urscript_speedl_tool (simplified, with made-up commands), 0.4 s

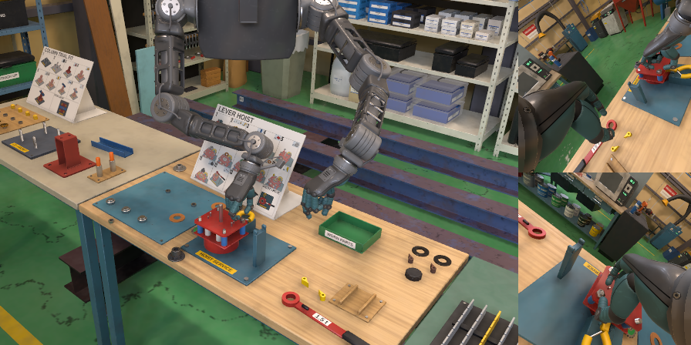R -35 847 1329, 1 100 -1, -58 0 -81, 15, tips 17 26 107, 17 68 108, 7 43 70, -10 40 63. L 168 732 1177, 0 100 1, 93 -1 37, 17, tips 15 -25 125, 15 -70 125, 6 -43 74, -10 -40 66. Base. Camera 947, 1 46 89, 100 -2 0

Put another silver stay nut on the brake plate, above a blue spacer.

right: speedl(in_tool([-0.148, -0.046, -0.116, 0.02, 0.00, -0.22]), a=5)
right: rq_move(213)
right: set_thumb([0.000, 0.000, 0.000])
right: set_index([0.000, 0.000, 0.000])
right: set_middle([0.000, 0.002, 0.005])
right: set_ring([0.000, 0.000, 0.004])
left: speedl(in_tool([0.000, 0.000, 0.000, 0.00, 0.00, 0.00]), a=5)
left: rq_move(211)
left: set_thumb([0.000, 0.000, 0.000])
left: set_index([0.000, 0.000, 0.000])
left: set_middle([0.000, 0.000, 0.000])
left: set_ring([0.000, 0.000, 0.000])
set_base([0.000, 0.000, 0.000])
